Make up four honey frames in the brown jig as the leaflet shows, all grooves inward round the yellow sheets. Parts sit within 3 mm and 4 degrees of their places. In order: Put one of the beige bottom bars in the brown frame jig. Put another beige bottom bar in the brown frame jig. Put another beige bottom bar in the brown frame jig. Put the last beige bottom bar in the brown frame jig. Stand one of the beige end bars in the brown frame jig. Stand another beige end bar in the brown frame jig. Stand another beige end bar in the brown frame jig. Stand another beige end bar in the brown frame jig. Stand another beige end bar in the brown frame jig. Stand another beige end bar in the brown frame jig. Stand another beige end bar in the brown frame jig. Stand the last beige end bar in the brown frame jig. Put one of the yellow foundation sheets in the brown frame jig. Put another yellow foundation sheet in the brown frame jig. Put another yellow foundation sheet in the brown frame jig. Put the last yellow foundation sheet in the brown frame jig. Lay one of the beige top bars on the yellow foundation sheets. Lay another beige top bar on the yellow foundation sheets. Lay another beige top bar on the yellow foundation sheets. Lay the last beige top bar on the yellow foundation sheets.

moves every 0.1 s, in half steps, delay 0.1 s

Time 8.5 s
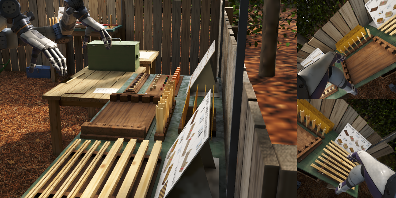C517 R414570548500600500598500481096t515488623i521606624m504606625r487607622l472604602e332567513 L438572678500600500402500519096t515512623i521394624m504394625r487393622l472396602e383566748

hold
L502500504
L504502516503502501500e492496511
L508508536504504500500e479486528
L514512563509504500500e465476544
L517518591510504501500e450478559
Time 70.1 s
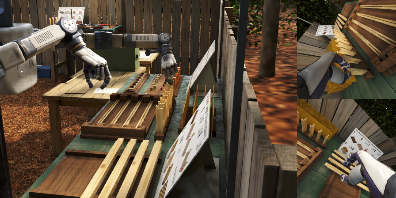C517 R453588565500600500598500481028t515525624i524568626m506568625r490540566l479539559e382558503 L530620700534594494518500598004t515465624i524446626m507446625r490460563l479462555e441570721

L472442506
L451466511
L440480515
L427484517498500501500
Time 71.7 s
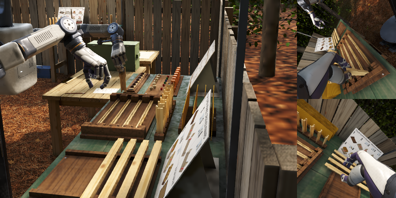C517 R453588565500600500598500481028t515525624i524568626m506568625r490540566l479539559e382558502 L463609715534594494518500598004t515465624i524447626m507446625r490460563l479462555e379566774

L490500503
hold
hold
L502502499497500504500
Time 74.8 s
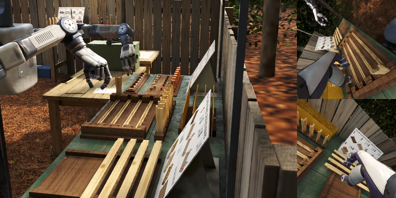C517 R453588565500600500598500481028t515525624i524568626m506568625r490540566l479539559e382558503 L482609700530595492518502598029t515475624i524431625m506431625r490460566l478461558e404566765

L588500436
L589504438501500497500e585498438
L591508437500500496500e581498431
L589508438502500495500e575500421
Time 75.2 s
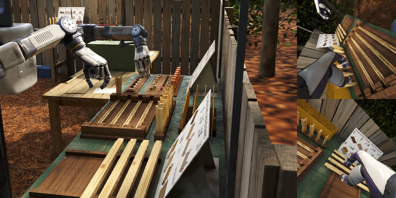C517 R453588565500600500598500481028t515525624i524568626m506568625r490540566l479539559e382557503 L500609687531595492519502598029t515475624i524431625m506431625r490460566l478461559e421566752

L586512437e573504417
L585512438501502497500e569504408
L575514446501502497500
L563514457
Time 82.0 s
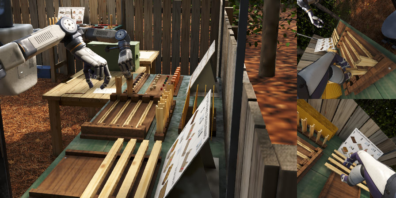C517 R453588565500600500598500481028t515525624i524568626m506568625r490540566l479539559e382558503 L475619712537592489522502597004t515465624i524446625m507446626r491460561l480462554e391568770

L500516500
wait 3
Lt501489496i499505498m499506497l499500500
Lt499500500i500501500m500501500l500500499
Lt500502500i500498500m500498500l501500500
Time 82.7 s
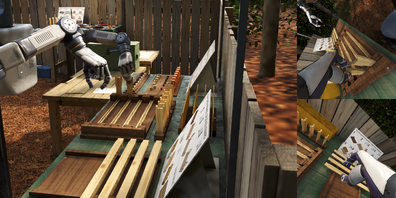C517 R453588565500600500598500481028t515525624i524568626m506568625r490540566l479539559e382558503 L475621712537592489522502597006t515467624i524445626m507446626r491460561l479462554e391569770

L500498500t500504500i500496500m500496500l501500500
L500488500t500509500i500487500m500486499r500500501l500500501
L499474498t500512500i500487500m500485499r500500502l499500503
L504454491t500506500m500489500e504488500
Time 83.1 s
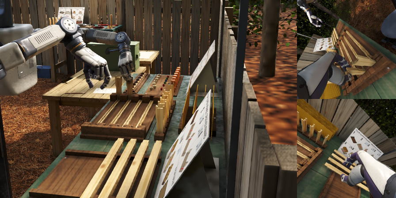C517 R453588565500600500598500481028t515525624i524568626m506568625r490540566l479539559e382558503 L475619712537592489522502597025t515474624i524435625m507434625r491460562l479462555e391568770

L512442480t500501500m500497500r500500502l500500502e518486495
L530452450i500499500r500500502l500500501e546490484
L547474420501500502500l500499501e572496470
L559490404r499500502e585498456
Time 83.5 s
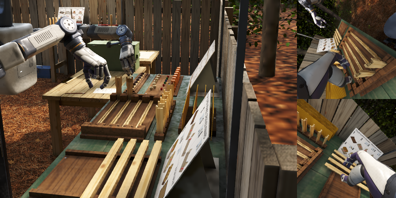C517 R452588565500600500598500481028t515525624i524568626m506568625r490540566l479539559e382558503 L480610703537592489522502597030t515476624i524431625m507431625r491460565l479462557e399566767

L562494400503498501500l500499501e586496449
L560496401l500500501e581496444
L558496401500498500500l500500502e580494438
L558500401501498502500m499500500e578494430
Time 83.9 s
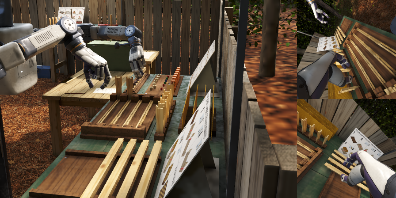C517 R453588565500600500598500481028t515525624i524568626m506568625r490540566l479539559e382558503 L493609683536593491521501598029t515476624i524431625m507431625r490460566l478461559e417566756

L560502401e574496426
L560506401e570498419
L560508401500498500500e565498415
L558512402
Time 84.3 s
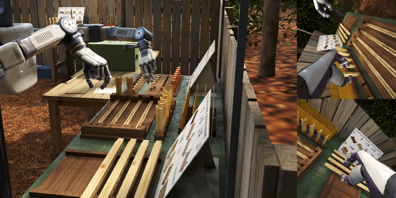C517 R453588565500600500598500481028t515525624i524568626m506568625r490540566l479539559e382558503 L505610663535594492520501598030t515476624i524431625m506431625r490460566l478461560e432565739

L555512404503498501500
L549516414
L543514429
L532512451499498498500
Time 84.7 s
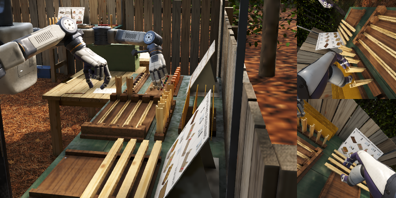C517 R453588565500600500598500481028t515525624i524568626m506568625r490540566l479539559e382557502 L516613644534594494520500598029t515476624i524431625m506431625r490460566l478461560e442566720

L520508466
hold
L502500495500500500500
L501500502
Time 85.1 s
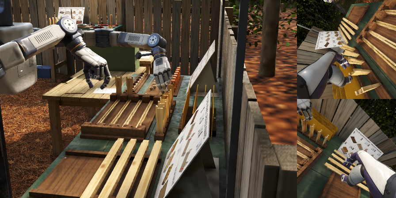C517 R453588565500600500598500481028t515525624i524568626m506568625r490540566l479539559e382557502 L518614641534594493519500598029t515476624i524431625m506431625r490460566l478461560e444567714

hold
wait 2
L501508502t500495500i500505500m500505500
L504518503500498500500
L504532503t500495500i500505500m500505500e500506500
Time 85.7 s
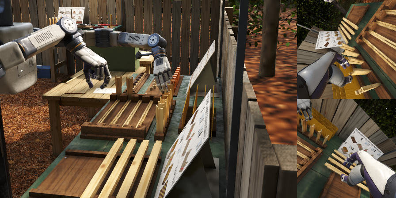C517 R453588565500600500598500481028t515525624i524568626m506568625r490540566l479539559e381557502 L518615641534594494519500598025t515473624i524433625m506433625r490460566l478461560e444568714

L501538502t500495500i500505500m500505500e500514500
L500534500t500496500i500505500m500505500e498512501
L500526500t500496500i500505500m500505500e501514497
L500514500t500495500i500506500m500505500
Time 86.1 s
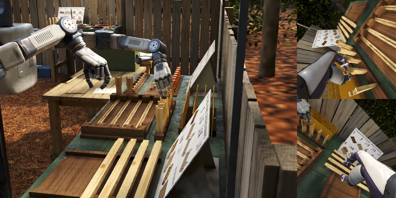C517 R453588565500600500598500481028t515525624i524568626m506568625r490540566l479539559e382558503 L519622641534594494518500598012t515467624i524440626m506440626r490460566l478461560e444571714

L499504498i500506500m500505500
Lt500495500i500506500m500505500
Lt500498499i499502499m500501499
Lt501489497i499504498m500503498r500500499l501499499
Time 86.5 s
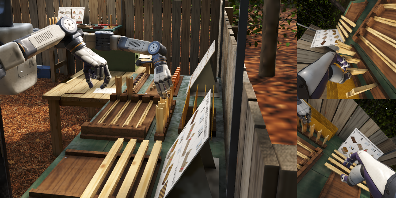C517 R453588565500600500598500481028t515525624i524568626m506568625r490540566l479539559e382558503 L519623641534594494518500598007t515466625i524445626m506444626r490460566l478461560e444571714

Lt502481493i498507497m500507496r500500497l501499497
Lt502477491i498510496m500510495
Lr500500497l501500497
Li497512496m499511495r500500497l501500498
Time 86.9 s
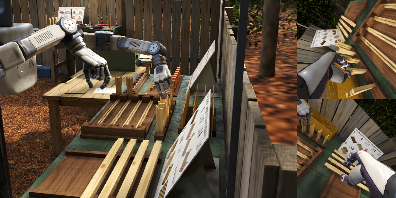C517 R453588565500600500598500481028t515525624i524568626m506568625r490540566l479539559e382558502 L519623641534594494518500598004t515463624i524444626m507444625r490460564l479460557e444571714

Ll501501498
hold
Li498512495
Ll501501499
hold
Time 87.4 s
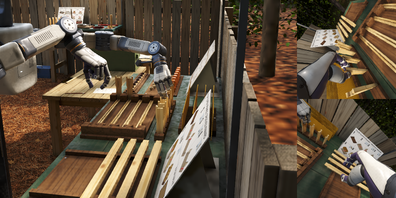C517 R453588565500600500598500481028t515525624i524568626m506568625r490540566l479539559e382558502 L519623641534594494518500598004t515463624i524445626m507444625r490460561l479461555e444571714

hold
hold
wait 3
L500488500
L500474500
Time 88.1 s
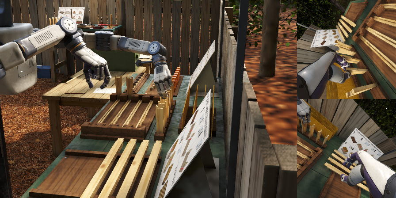C517 R453588565500600500598500481028t515525624i524568626m506568625r490540566l479539559e382558503 L519622641534594494518500598004t515464624i524445626m507444625r490460561l479462554e444571714

L498450501
L488438504
L460436515e485460547
L429454529e470466580
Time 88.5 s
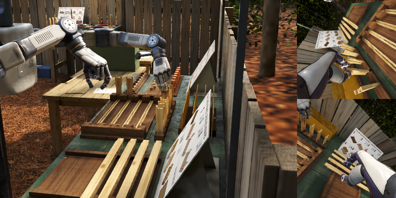C517 R453588565500600500598500481028t515525624i524568626m506568625r490540566l479539559e382558503 L516611642534594494518500598004t515464624i524445626m507444625r490460561l479462554e443565718

L423474560e458480598
L435488585e448492601
L454500604500502500500e444502594
L468504608e445508582
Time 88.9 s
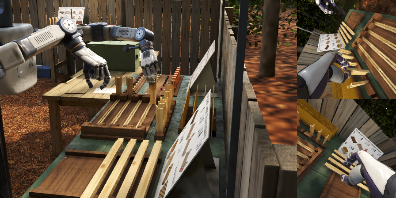C517 R453588565500600500598500481028t515525624i524568626m506568625r490540566l479539559e382558503 L502607657535593494518500598004t515463624i524445626m507444625r490460561l479462554e433562738

L473506610498502501500e446510573
L474506612497502499500
L475504614499502498500
L475506609
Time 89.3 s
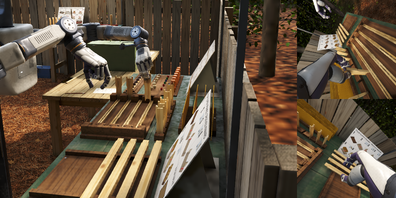C517 R453588565500600500598500481028t515525624i524568626m506568625r490540566l479539559e382558503 L497608680536593492520501598004t515463624i524445626m507444625r490460561l479462554e421565752

L475504609500502500500
L476504606e441502543
L479504596500502500500e451498536
L482504580500502500500
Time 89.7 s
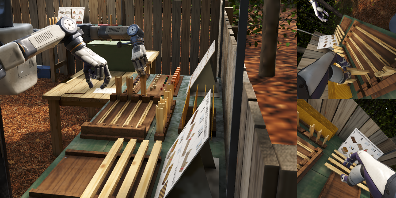C517 R453588565500600500598500481028t515525624i524568626m506568625r490540566l479539559e382558502 L492609701536593491521501598004t515463624i524445626m507444625r490460561l479462554e409566762

L486504558500502500500
L493502538
L498500517
hold
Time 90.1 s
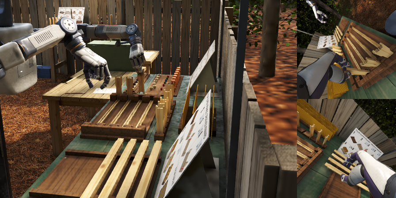C517 R453588565500600500598500481028t515525624i524568626m506568625r490540566l479539559e382558502 L490610710536593491522501598004t515463624i524445626m507444625r490460561l479462554e405566764

L500500500
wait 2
L500500500498496501500
L499502498496494502500
L499506498496492505500
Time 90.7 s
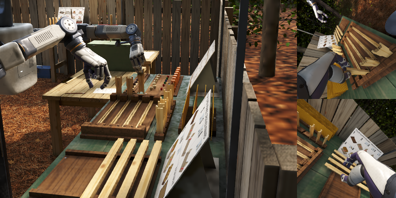C517 R453588565500600500598500481028t515525624i524568626m506568625r490540566l479539559e382558502 L490610710536593491519502598004t515463624i524445626m507444625r490460561l479462554e404567764

L501510497497492504500
L502516499
L500522500498498501500
L500532500
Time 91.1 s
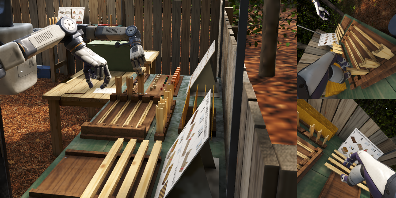C517 R453588565500600500598500481028t515525624i524568626m506568625r490540566l479539559e382558502 L490613710535593491516504599004t515463624i524445626m507444625r490460561l479462554e404567764

L500538500
L500538500
L500532500
L500520500
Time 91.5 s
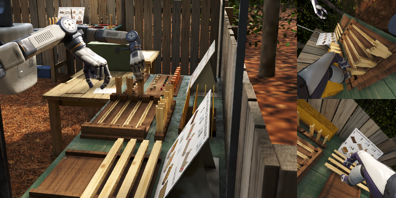C517 R453588565500600500598500481028t515525624i524568626m506568625r490540566l479539559e382558503 L490621710534593490516505599004t515463624i524445626m507444625r490460561l479462554e404569764

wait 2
Lt502484494i498508497m499508496l500501500
L500502500t500494498i499503499m500503499l500501500
Lt500501500i500499500m500499500l500499500
L500498500t500503500i500497500m500497500l500499500
L500488500t500504500i500495500m500495500
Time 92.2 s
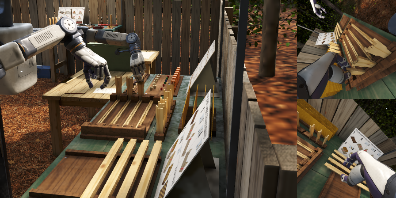C517 R453588565500600500598500481028t515525624i524568626m506568625r490540566l479539559e382558502 L490621710535593490516505599007t514465624i524444626m507443626r490460561l479462554e404570764

L500476500t500512500i501485500m500486500r500500502l501500502
L502456495t500509500i500488500m500489500l501500502
L504444482i499492500m500493500r500500502e508482498
L511450449i499499500r500500502l500500502e526482486
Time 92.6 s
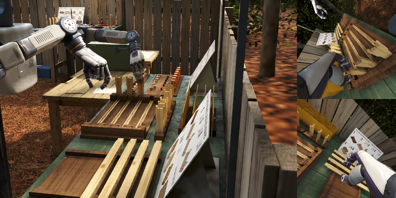C517 R453588565500600500598500481028t515525624i524568626m506568625r490540566l479539559e382558503 L490615709534593490516505599029t514475625i525431626m507431626r490460563l479462556e405568764

L519470417503500501500t501500500r500500502e544486472
L525488395r500500502e556492461
L528496392r500500502l500500501e557496458
L525500391l500499501e558498452
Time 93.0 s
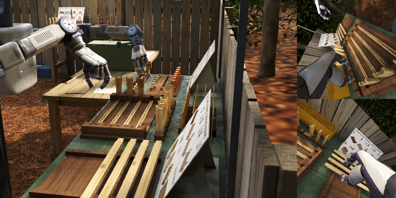C517 R453588565500600500598500481028t515525624i524568626m506568625r490540566l479539559e382558503 L494609692534594491516503599030t515476624i524431626m507431626r490460565l479462558e415566757

L524496394502502499500e561492444
L524498394l500499501e559488441
L526498393
L525500391
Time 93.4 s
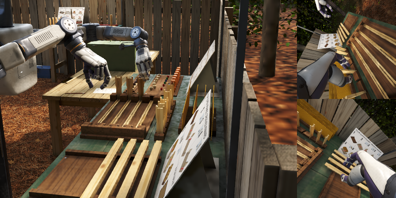C517 R453588565500600500598500481028t515525624i524568626m506568625r490540566l479539559e382558503 L499609670534594492517502599030t515476624i524431626m507431626r490460566l478461559e427564745

L524502394500500500500
L524502394502502499500e552496420
L524504394e547490415
L524506394
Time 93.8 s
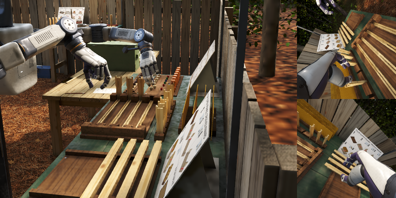C517 R453588565500600500598500481028t515525624i524568626m506568625r490540566l479539559e382558503 L504609649534594493517501598030t515476624i524431626m507431626r490460566l478461559e438563729

L524510394502500499500
L524512394
L523514396e528506401
L521514409e522506406
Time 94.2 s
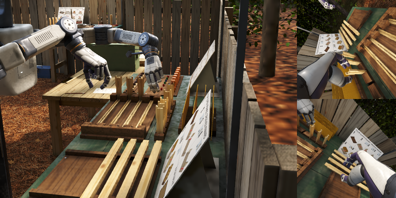C517 R453588565500600500598500481028t515525624i524568626m506568625r490540566l479539559e382558503 L509611627533594494518500598030t515476624i524431626m507431626r490460566l478461559e445564709

L518512424e513506420
L513512448502502499500e506508440
L509504466e501500461
L503502485
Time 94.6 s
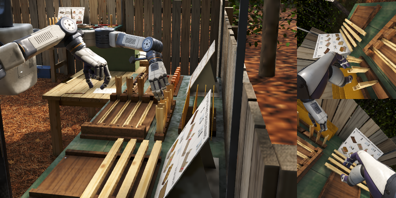C517 R453588565500600500598500481028t515525624i524568626m506568625r490540566l479539559e382558503 L513614613533594494518500598030t515476624i524431626m507431626r490460566l478461559e447565696

hold
hold
L500500500
hold
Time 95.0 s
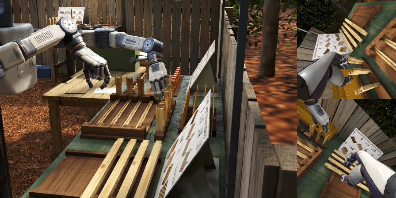C517 R453588565500600500598500481028t515525624i524568626m506568625r490540566l479539559e382558503 L513614612534594494518500598030t515476624i524431626m507431626r490460566l478461559e447565695

L500506500t500495500i500506500m500506500
L500512500
L501524502498498501500t500495500i500506500m500506500
L500534500t500495500i500506500m500506500
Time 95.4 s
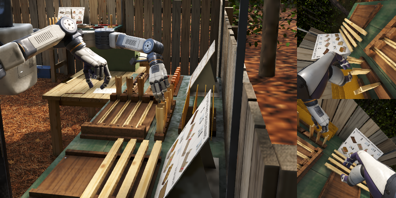C517 R453588565500600500598500481028t515525624i524568626m506568625r490540566l479539559e382558503 L513616611534594494518500598019t515471624i524437626m507436626r490460566l478461559e447566695

L500538500i500506500m500506500
L500530500t500496500i500507500m500506500
L500520500t500495500i500507500m500506500
Li500507500m500506500
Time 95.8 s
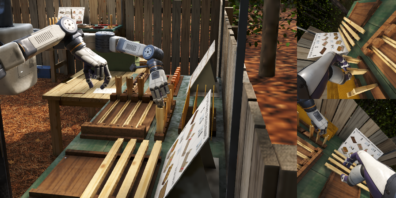C517 R453588565500600500598500481028t515525624i524568626m506568625r490540566l479539559e382558503 L513623611533594494518500598007t515466625i524445626m507444626r490460566l478461559e447570695

Lt499500500i499502499m500506499
Lt501491497i498505497m499504497r500500499
Lt502482494i497509496m499506496r500500497l501500497
Lt503475490i498510495m499507495
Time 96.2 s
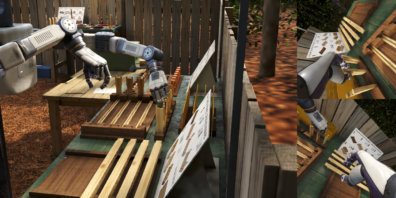C517 R453588565500600500598500481028t515525624i524568626m506568625r490540566l479539559e382558503 L513623611533594494518500598005t515466625i524446626m506446625r490460565l478461559e447570695

Lt503477491r500500497
L500500500i497512495m499510495r500500497l501499498
Ll501499498
Lr500500498l501501498
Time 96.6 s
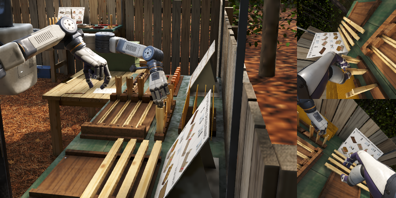C517 R453588565500600500598500481028t515525624i524568626m506568625r490540566l479539559e382558503 L513623611533594494518500598004t515465624i524446626m506445625r490460561l479460555e447570695

Li497513495
hold
Lt502479492
hold
hold
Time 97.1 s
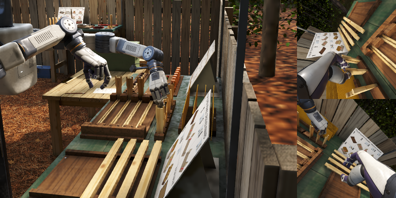C517 R453588565500600500598500481028t515525624i524568626m506568625r490540566l479539559e382558503 L513623611533594494518500598004t515465624i523446626m506446625r490460560l479461554e447570695

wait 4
L500488500
L500474500
L498450501
L488436504e499458514
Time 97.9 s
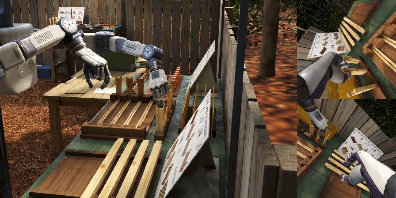C517 R453588565500600500598500481028t515525624i524568626m506568625r490540566l479539559e382558503 L513618611533594494518501598004t515465624i523446626m506446625r490460560l479461554e447568695

L458438516
L432454534
L436474567
L460488594
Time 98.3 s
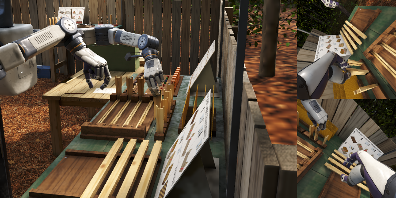C517 R453588565500600500598500481028t515525624i524568626m506568625r490540566l479539559e382558503 L504608616534594494518500598004t515465624i523446626m506445625r490460560l479461554e445560710

L485498611498500501500e468500601
L498504615e465502592
L506504615
L506506615
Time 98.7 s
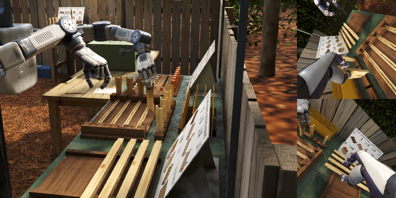C517 R453588565500600500598500481028t515525624i524568626m506568625r490540566l479539559e382558503 L501608638534594493517501598004t515465624i523446626m506445625r490460560l479461554e438561728

L507504614498500501500
L506504613e458512566
L507504614e459508559
L507504614500498500500e459508554
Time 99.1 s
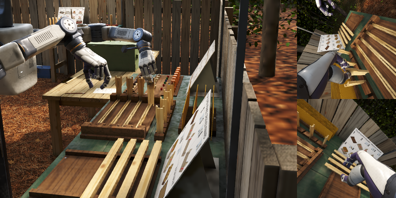C517 R453588565500600500598500481028t515525624i524568626m506568625r490540566l479539559e382557502 L502608661534594492517502598004t515465624i523446626m506445625r490460560l479461554e430564742

L506506613e463510545
L506502613e462508543
L506504613e464506535
L506504613e470506532
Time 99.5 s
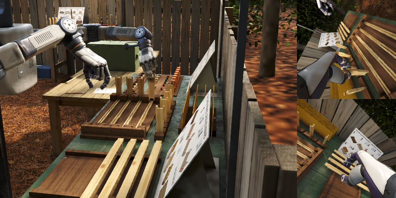C517 R453588565500600500598500481028t515525624i524568626m506568625r490540566l479539559e382558503 L503609684534594492517502599004t515465624i523446626m506445625r490460560l479461554e422566751

L506504599498500501500e475506525
L504502582e480504518
L504502557e488500511
L502500538
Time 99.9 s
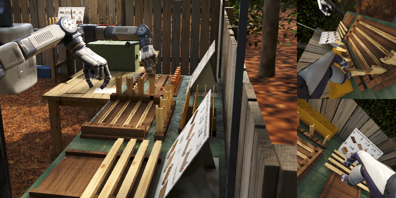C517 R453588565500600500598500481028t515525624i524568626m506568625r490540566l479539559e382558502 L504610704534594491517504599004t515465624i523446626m506445625r490460560l479461554e418567755

L501500518
L501500506
hold
hold
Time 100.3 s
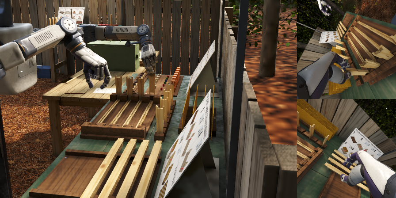C517 R453588565500600500598500481028t515525624i524568626m506568625r490540566l479539559e382558503 L504610707534594491517503599004t515465624i523446626m506445625r490460560l479461554e417566755

hold
L501504497500502500500
L500508496501504502500
L500516496
L499522498
